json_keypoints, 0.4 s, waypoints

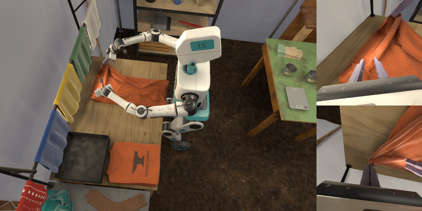R 721 -201 896, 55 8 -83, -14 99 0, 2. L 724 6 820, 41 -53 -74, -79 -62 0, 38. Base. Camera 264 866 2304, -1 -46 -89, -99 -9 6
{"right": {"points": [654.9, -210.4, 995.4, 722.5, -211.9, 895.6, 719.3, -190.1, 895.6]}, "left": {"points": [674.5, 69.8, 909.2, 701.3, -11.6, 820.4, 746.8, 24.0, 820.3]}, "base": [0.0, 0.0, 0.000]}

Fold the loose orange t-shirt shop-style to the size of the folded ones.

{"right": {"points": [655.3, -210.1, 995.3, 722.7, -210.7, 895.5, 719.9, -190.9, 895.5]}, "left": {"points": [670.2, 65.6, 907.8, 702.2, -11.2, 818.5, 737.6, 16.4, 818.7]}}
